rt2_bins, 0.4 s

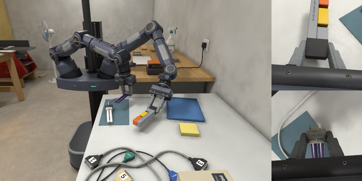R 393 316 69, -19 9 -98, 45 89 0, 36. L 550 456 56, 61 -42 -67, -57 -82 0, 39. Camera 1281 384 479, -91 -2 -40, -2 100 1

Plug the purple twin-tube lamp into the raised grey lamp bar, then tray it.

0 136 118 135 125 128 74 193 108 115 147 128 128 128 255
